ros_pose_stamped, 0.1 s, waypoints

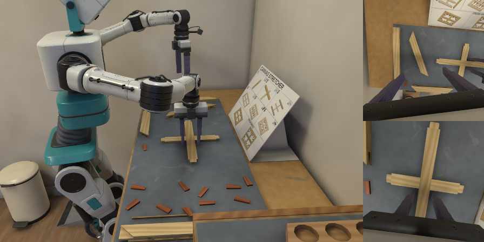R 445 -211 32, -1 1 -100, 97 -23 -1, 54. L 500 80 230, 0 0 -100, 0 -100 0, 128. Base. Camera 162 -1144 613, 23 86 -45, 96 -27 -3
right_pose: {position: {x: 0.4454, y: -0.2112, z: 0.0323}, orientation: {x: -0.785, y: -0.620, z: 0.000, w: 0.008}}
right_gripper: {position: 0.0543}
left_pose: {position: {x: 0.4999, y: 0.0800, z: 0.2298}, orientation: {x: 1.000, y: 0.001, z: 0.000, w: 0.000}}
left_gripper: {position: 0.1280}
base: {forward: 0.0000, left: 0.0000, turn_left: 0.000}

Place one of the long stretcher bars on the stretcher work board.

right_pose: {position: {x: 0.4439, y: -0.2157, z: 0.0497}, orientation: {x: -0.785, y: -0.619, z: -0.001, w: 0.007}}
left_pose: {position: {x: 0.4995, y: 0.0801, z: 0.2301}, orientation: {x: 1.000, y: 0.001, z: 0.000, w: 0.000}}
base: {forward: 0.0001, left: 0.0001, turn_left: 0.000}
